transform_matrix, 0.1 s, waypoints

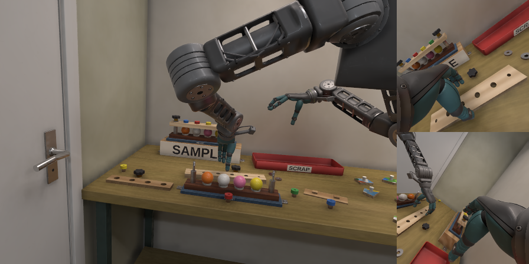R 355 -261 1097, 38 32 -87, 67 55 50, 96, tips 15 -12 123, 21 106 124, 4 106 125, -13 107 122. L 425 31 921, 0 0 -100, -61 80 0, 72, tips 15 -4 125, 21 -90 125, 4 -91 125, -12 -91 121. Base. Camera -126 874 1263, 63 -75 -22, -76 -65 6
right matrix: -0.636 0.674 0.376 0.355 0.772 0.548 0.323 -0.261 0.011 0.496 -0.869 1.097; gripper: 0.096; thumb: 0.015 -0.012 0.123; index: 0.021 0.106 0.124; middle: 0.004 0.106 0.125; ring: -0.013 0.107 0.122
left matrix: -0.796 -0.606 0.001 0.425 -0.606 0.796 0.003 0.031 -0.003 0.002 -1.000 0.921; gripper: 0.072; thumb: 0.015 -0.004 0.125; index: 0.021 -0.090 0.125; middle: 0.004 -0.091 0.125; ring: -0.012 -0.091 0.121
base: 0.000 0.000 0.000

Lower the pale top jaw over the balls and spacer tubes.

right matrix: -0.636 0.674 0.376 0.355 0.772 0.548 0.323 -0.262 0.011 0.496 -0.868 1.097
left matrix: -0.795 -0.606 0.001 0.425 -0.606 0.795 0.004 0.030 -0.003 0.002 -1.000 0.897
